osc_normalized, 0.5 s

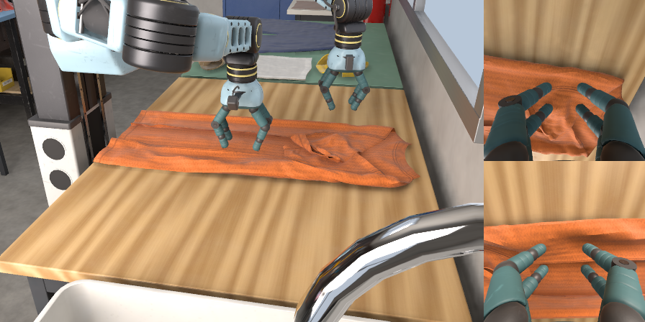R 344 -101 903, 0 0 -100, -100 0 0, 51, tips 19 -34 131, 19 34 131, -19 34 131, -19 -34 131. L 543 106 925, 0 0 -100, 98 17 0, 36, tips 18 26 131, 19 -26 131, -19 -26 131, -19 26 131. Base. Camera 538 -987 1335, -19 86 -47, 98 21 -1

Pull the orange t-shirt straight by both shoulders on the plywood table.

[-0.010, -0.002, 0.004, 0.000, 0.000, 0.000, 0.08, 0.000, 0.000, 0.000, 0.000, 0.000, 0.000, 0.000, 0.000, 0.000, 0.000, 0.000, 0.000, -0.009, -0.002, 0.006, 0.000, 0.000, 0.000, 0.36, 0.000, 0.000, 0.000, 0.000, 0.000, 0.000, 0.000, 0.000, 0.000, 0.000, 0.000, 0.000, 0.256, -0.081, 0.016]
